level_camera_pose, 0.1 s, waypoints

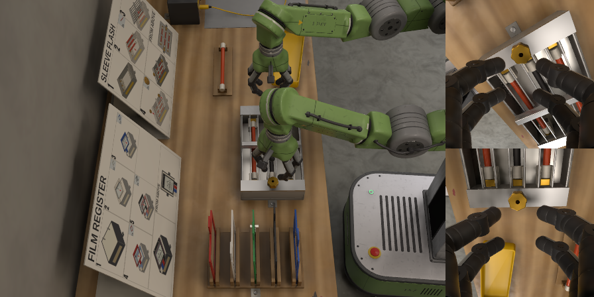R 75 1196 974, 0 100 0, -100 0 1, 35, tips 18 -26 146, 18 25 146, -18 25 146, -18 -25 146. L 82 1213 726, 0 100 0, -85 0 53, 30, tips 18 23 146, 18 -23 146, -18 -23 146, -18 23 146. Base. Camera 1349, -4 84 54, 100 4 0
R519799493500600500400500501035t500500500i500500500m500500500r500500500 L520803432500600500415500553030t500500500i500500500m500500500r500500500 B500500500

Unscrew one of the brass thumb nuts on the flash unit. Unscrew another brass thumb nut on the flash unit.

R519799493500600499400500501035 L522806431500600500444500583033t500502501i500498501m500498501r500502501
